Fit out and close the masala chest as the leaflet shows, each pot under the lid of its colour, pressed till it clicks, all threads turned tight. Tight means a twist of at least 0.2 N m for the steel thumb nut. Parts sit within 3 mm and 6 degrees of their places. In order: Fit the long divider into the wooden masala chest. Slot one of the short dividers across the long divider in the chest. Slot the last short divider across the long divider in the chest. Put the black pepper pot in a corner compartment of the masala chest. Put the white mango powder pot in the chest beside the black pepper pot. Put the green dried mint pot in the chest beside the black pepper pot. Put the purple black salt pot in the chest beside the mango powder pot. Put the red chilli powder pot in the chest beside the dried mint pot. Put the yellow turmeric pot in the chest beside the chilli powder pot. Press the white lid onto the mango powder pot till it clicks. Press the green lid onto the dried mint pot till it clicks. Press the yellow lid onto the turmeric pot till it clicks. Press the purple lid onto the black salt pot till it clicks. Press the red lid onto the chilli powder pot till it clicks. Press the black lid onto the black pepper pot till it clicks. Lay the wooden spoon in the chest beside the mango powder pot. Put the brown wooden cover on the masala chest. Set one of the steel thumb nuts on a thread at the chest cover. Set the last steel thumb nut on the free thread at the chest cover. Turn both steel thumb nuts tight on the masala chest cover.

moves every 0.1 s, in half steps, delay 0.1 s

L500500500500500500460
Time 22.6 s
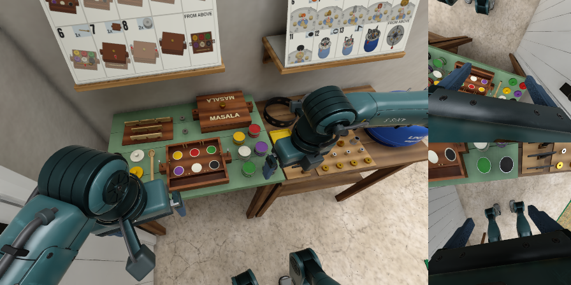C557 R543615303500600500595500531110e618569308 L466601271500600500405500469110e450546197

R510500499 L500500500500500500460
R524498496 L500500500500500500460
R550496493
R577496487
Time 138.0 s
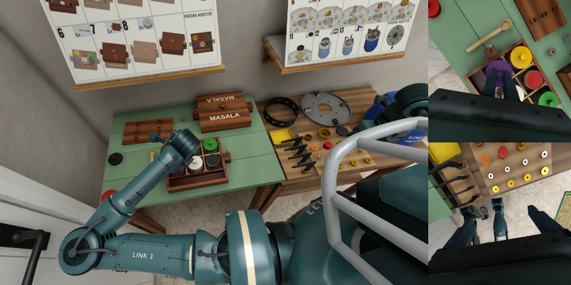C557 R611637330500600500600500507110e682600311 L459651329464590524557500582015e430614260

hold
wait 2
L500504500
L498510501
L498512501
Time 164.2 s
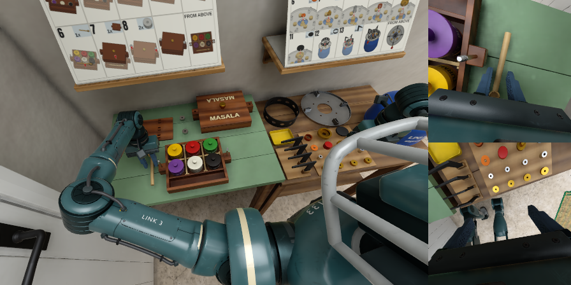C557 R611637330500600500600500507110e682600311 L432669334505597475402500481028e436593277

hold
hold
L500500500500500500472
hold
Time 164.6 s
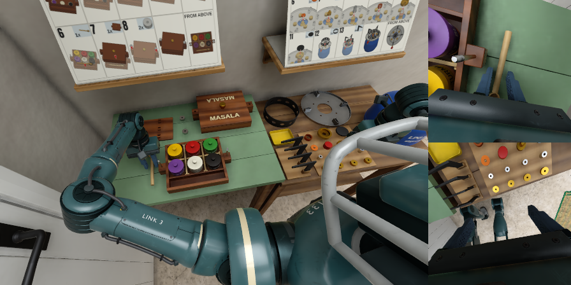C557 R611637330500600500600500506110e682600311 L432671334505597475402500481028e436594277

hold
hold
hold
hold
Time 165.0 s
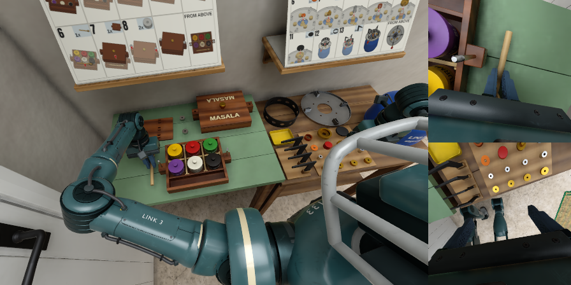C557 R611637330500600500600500506110e682600311 L432671334505597475402500481011e436594277

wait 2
L500488500
L500472500
L500450500
L502432499500502500500
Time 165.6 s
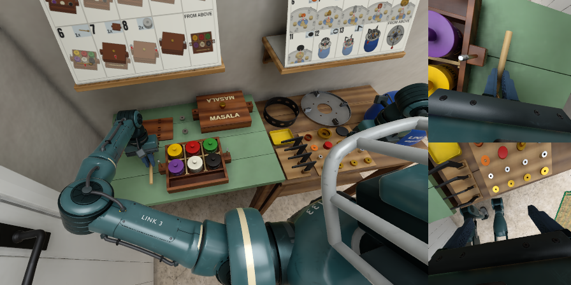C557 R611637330500600500600500506110e682600311 L432666334505597476402500481011e436593276

L506420498500506500500
L513418494500512500500
L528428490498528501500
L545444484498544501500
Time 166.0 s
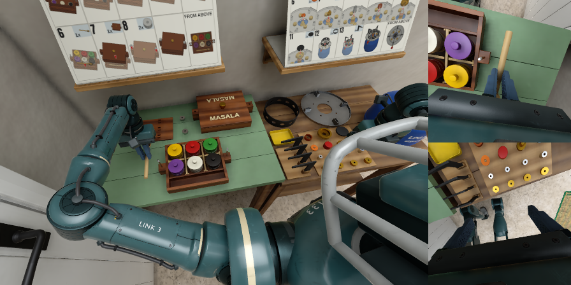C557 R611637330500600500600500506110e682600311 L434649334503597476401500488011e437588273

L555470481498552501500
L559492480500556500500
L559506480499558498500
L561510479498558499500
